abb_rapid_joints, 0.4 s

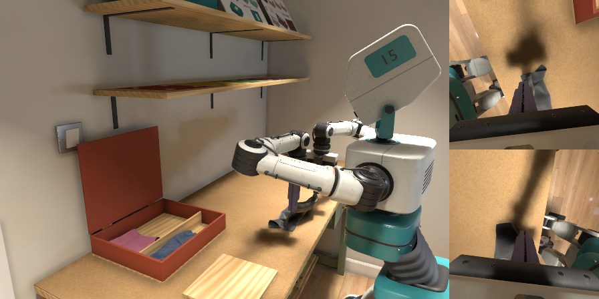R joints 98 46 -84 129 100 -94 -14, 336 -147 88, 3 3 -100, -99 -13 -3, 2. L joints 106 32 -91 125 103 -88 3, 328 86 95, 4 -2 -100, 100 0 4, 2. Torso joints 255. Base. Camera -179 1092 596, 62 -75 -25, -77 -63 -1
T_ROB_R: MoveAbsJ [97.9,45.6,-84.0,128.6,100.4,-93.9,-13.5], vmax, fine, tool0;
T_ROB_R: g_MoveTo 1.9;
T_ROB_L: MoveAbsJ [106.3,32.5,-90.8,125.3,103.5,-87.7,2.8], vmax, fine, tool0;
T_ROB_L: g_MoveTo 1.9;
Set_torso [255.0];
Set_base [0.0,0.0,0.0];

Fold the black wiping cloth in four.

T_ROB_R: MoveAbsJ [101.6,44.7,-80.1,125.6,104.4,-96.5,-15.6], vmax, fine, tool0;
T_ROB_R: g_MoveTo 3.4;
T_ROB_L: MoveAbsJ [111.3,34.6,-87.9,124.9,107.8,-89.5,3.9], vmax, fine, tool0;
T_ROB_L: g_MoveTo 3.4;
Set_base [0.0,0.1,0.0];
